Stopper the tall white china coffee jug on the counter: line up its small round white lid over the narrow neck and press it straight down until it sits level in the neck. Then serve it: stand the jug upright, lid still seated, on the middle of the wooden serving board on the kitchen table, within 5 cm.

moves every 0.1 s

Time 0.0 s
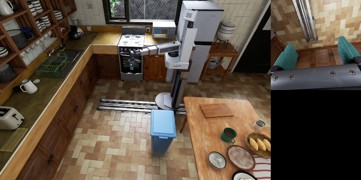C544 R491771645500600500490500400094e515722653

hold
B501500500
B504500500
B509500500
B514500500
B519500500
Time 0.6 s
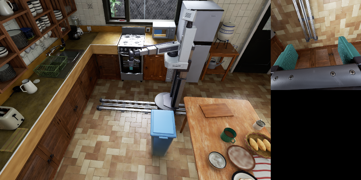C544 R488771646500600500490500400094e512722653

B523500500
B528500500
B532500501
B536500501
B540500500
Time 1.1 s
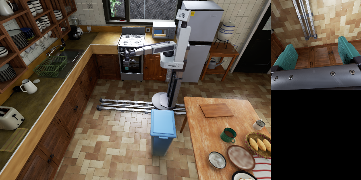C544 R473771647500600500490500400094e497722655

B544500500
B548500500
B551500501
B555500501
B559500501
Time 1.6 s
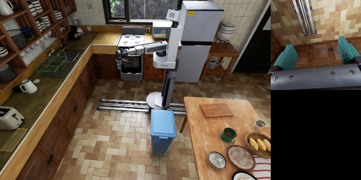C544 R448771649500600500490500400094e472722657

B561499500
B563499500
B567500500
B569500501
B571500501
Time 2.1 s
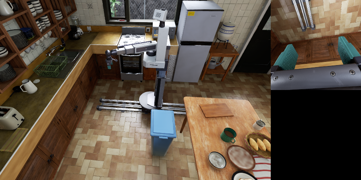C544 R414771653500600500491500400094e438722660

B572500501
B574499500
B576499500
B577500500
B578500501
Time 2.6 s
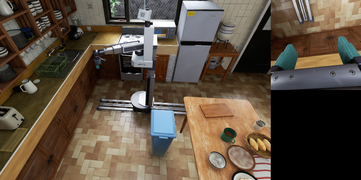C544 R376771657500600500491500400094e399722664

B579499501
B579499501
B579500501
B578500501
B578499500
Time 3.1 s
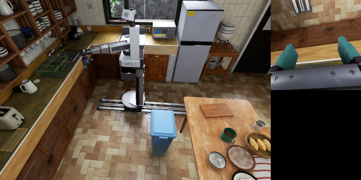C544 R335771660500600500491500400094e358722668

B577499500
B576499501
B574499501
B573499501
B571499500
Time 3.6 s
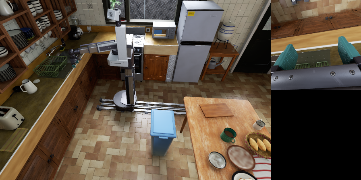C544 R296771664500600500491500400094e319722672

B568499500
B566499500
B563500501
B560500501
B557499501
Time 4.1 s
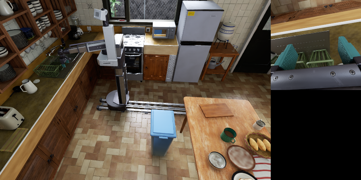C544 R262771667500600500491500400094e285722675

B554499500
B550499500
B547499500
B543500501
B539500501
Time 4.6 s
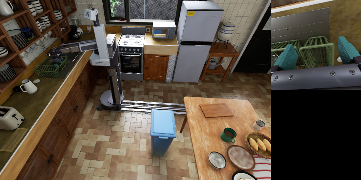C544 R236771670500600500492500400094e260722677

B535499500
B531499500
B526500500
B521500500
B517499500
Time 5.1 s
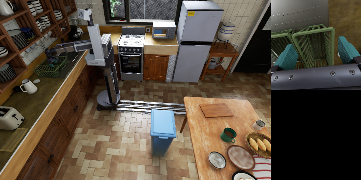C544 R221771671500600500492500400094e244722679

B513499500
B508500500
hold
hold
hold
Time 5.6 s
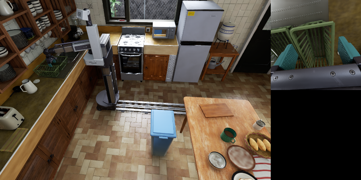C544 R217771671500600500492500400094e241722679

hold
hold
R499500493500500503500
R497499485501500507500
R496499475501500511500
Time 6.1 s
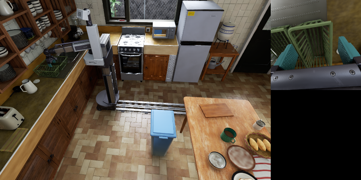C544 R217771669496600501492500400094e242722677

R494497469501500515500
R493495464501500517500
R493493460502499519500
R493491458502499520500
R493489459501500519500
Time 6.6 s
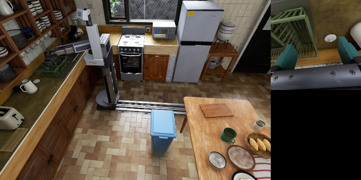C544 R214769652470595503492501400094e252722661

R493488465501500517500
R494488471501500514500
R496491478501499510500
R497493485500499507500
R498497492
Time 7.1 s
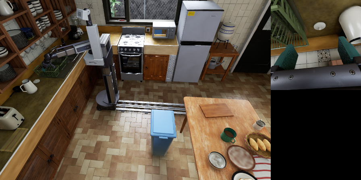C544 R211764637448585504492501400094e257722649

R500499497500500502500
hold
hold
hold
R496498493500499503500
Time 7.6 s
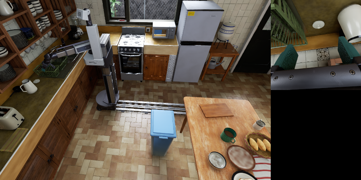C544 R211763636446584504493500400094e258722648

R493494484500498506500
R490491473500496510500
R488487466499494512500
R486484461499494514500
R485481458500493516500
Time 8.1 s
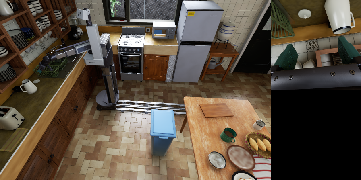C544 R205757620430572499501499400094e258722639

R484479455500493517500
R484479455499493517500
R486480461499494515500
R489483468499494512500
R492486476500496509500
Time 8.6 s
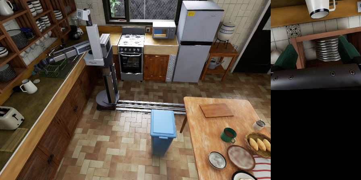C544 R199748600415552489512499401094e258722624

R494490484500497506500
R497494492
hold
R500499500500500501500
hold
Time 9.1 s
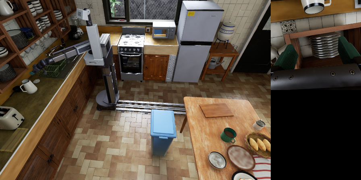C544 R198746597413549488514500401094e257722621

hold
hold
R500502500
R500507500e500507500
R500515500e500515500
R500523500e499520500
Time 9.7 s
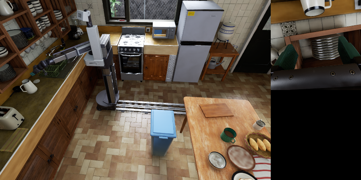C544 R198750597413548488514500401094e257725621

R500529500e498524500
R500530500e498524500
R500529500e499524500
R500528500e499524500
R500528500e499523500
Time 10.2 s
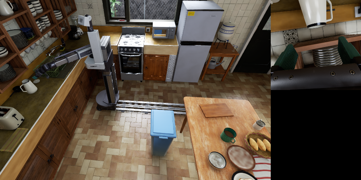C544 R198763597414550488514500401094e257737621

R500527500e500524500
R500525500e500523501
R500520500e502523501
R500512500
hold
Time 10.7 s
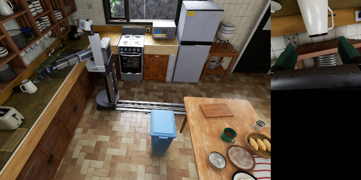C544 R198772597413548488514500401094e257749621

hold
hold
hold
R492501499
R483501498
R473502496499500499500
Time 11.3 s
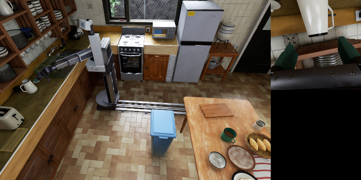C544 R195772597413548488514500401094e255748620

R467502495
R461501495
R456501494
R454500494
R454500494
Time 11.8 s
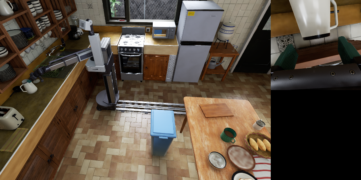C544 R177773594414549488514499401094e235749616

R458501495500500499500
R464504495501500497500
R476507497501500495500
R487509499501500493500
R496508500501500494500
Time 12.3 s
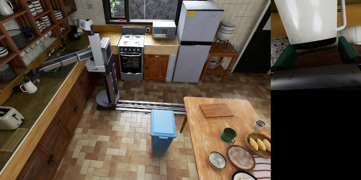C544 R159775592417554488514500401094e219749613

R498506500500500496500
R500504499500500498500
hold
R500500500
hold
hold
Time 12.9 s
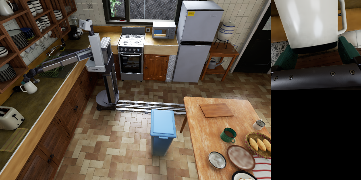C544 R158777592419558489514500401094e218749612

R500500500500500500460
R500500500500500500460
R500500500500500500460
hold
hold
R500500500500500500460
R500500500500500500490
R500500500500500500490
R500500500500500500490
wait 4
R500498500
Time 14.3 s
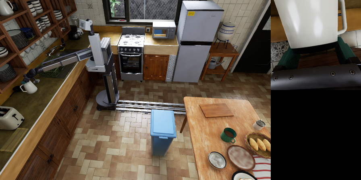C544 R158777592419558489514500401082e218749612

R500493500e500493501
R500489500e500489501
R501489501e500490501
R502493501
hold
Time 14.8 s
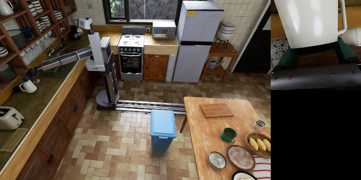C544 R158773592419558489514500401082e217745613

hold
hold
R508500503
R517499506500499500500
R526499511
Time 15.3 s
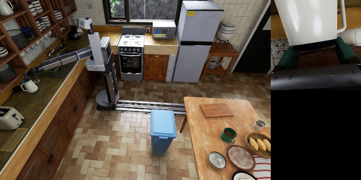C544 R161773593419558488514500401083e220745614

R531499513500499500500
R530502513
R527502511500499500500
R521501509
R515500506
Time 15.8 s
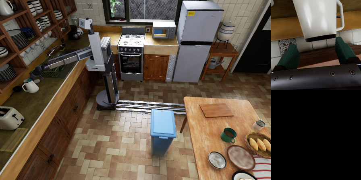C544 R176773599419557487516500401083e234745621

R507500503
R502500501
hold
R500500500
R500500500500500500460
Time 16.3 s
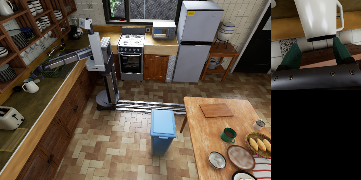C544 R177773600419557487516500401072e236745622

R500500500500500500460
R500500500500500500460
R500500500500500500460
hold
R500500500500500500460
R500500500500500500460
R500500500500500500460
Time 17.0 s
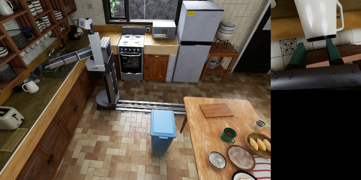C544 R177773600419558487516500401041e236745622

R500500500500500500540
R500500500500500500540
R500500500500500500540
R500500500500500500540
R500500500500500500540
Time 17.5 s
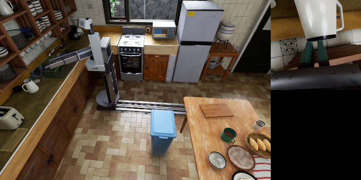C544 R177773599419558487516500401016e236745622

R500500500500500500540
R500500500500500500540
R500500500500500500540
R500500500500500500540
R500500500500500500540
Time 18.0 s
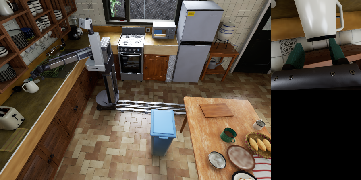C544 R177773599419558487516500401061e236745622

R500500500500500500533
hold
hold
hold
hold
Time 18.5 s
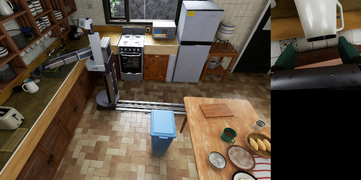C544 R177773599419558487516500401094e236745622

R500496500500500503500
R501491500499500506500
R513490502499500507500
R527491504499500506500
R542493506500500504500
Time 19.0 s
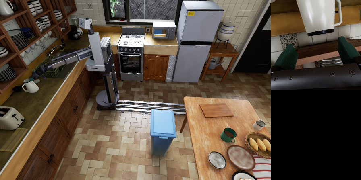C544 R184770601414550486516500401094e242745623

R550496507500500502500
R554499508
R554500508
R554500508
R554500508
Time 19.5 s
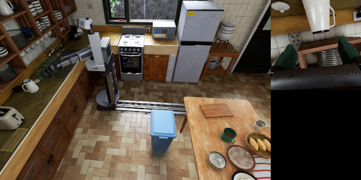C544 R209769605414549486516500401094e268745629

R555500507
R552501508
R530507513500502495500
R500515521500504490500
R473520524500505486500
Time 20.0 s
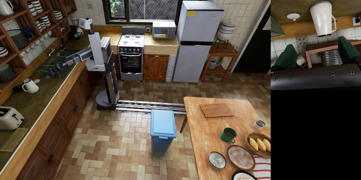C544 R225773613418556489512499401094e283745636

R460521525501505485500
R456519524501505485500
R454519525501505485500
R455518525501505485500
R455517525500505485500
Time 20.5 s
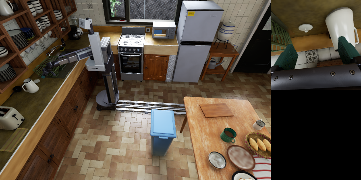C544 R205781624433574496504498400094e257745641

R455515524500505486500
R455514524501505486500
R459512522501505487500
R466510519501504489500
R475507514500503492500
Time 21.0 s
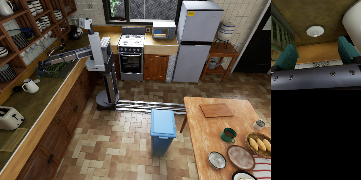C544 R183788635451587502496499400094e229745646

R483505510500503494500
R490503505
R496501502
hold
hold
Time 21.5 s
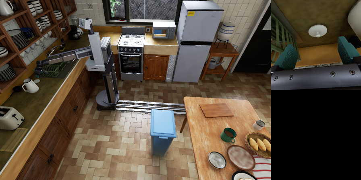C544 R178789638456590503493500400094e222746648

hold
R500501500
R500506500e499505500
R500513500e499513500
R500521500e498519500
R500528500e497523500
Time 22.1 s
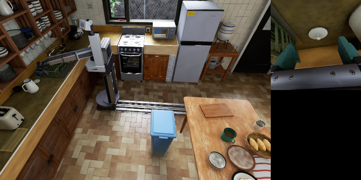C544 R178793637456590503493500400094e222750648

R500531500e496524500
R500530500500500500500e497524499
R500530500e498523500
R500528500e499523500
R500528500e500524499
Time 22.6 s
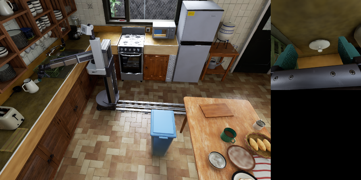C544 R178807638458591503493500400094e221763648

R500527500e501524499
R500522500e502523499
R500514500e502516499
hold
R500500500
